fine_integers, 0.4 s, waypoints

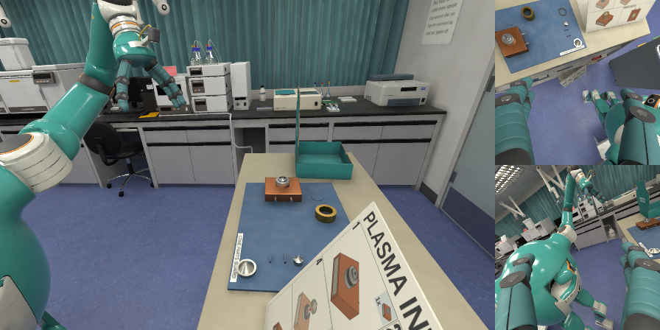R 370 -70 1218, -53 84 -9, 80 46 -39, 126, tips 0 -75 146, 12 74 147, -12 74 147. L 254 416 1237, 38 -18 -91, -13 -98 14, 126, tips 0 75 145, 12 -74 147, -12 -74 147. Base. Camera 655 15 1327, -37 82 -44, 92 38 -5
36996,-6995,121784,-10876,-12763,-4579,12610,0,-7489,14558,1151,7363,14674,-1152,7363,14674,25405,41565,123748,29171,-1430,5899,12610,0,7515,14544,1152,-7410,14652,-1152,-7410,14652,0,0,0

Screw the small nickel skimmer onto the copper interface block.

36961,-6936,121794,-10880,-12768,-4578,12610,0,-7487,14559,1151,7360,14675,-1152,7360,14675,25397,41623,123752,29165,-1431,5904,12610,0,7516,14543,1151,-7410,14652,-1152,-7410,14652,-248,3380,-569
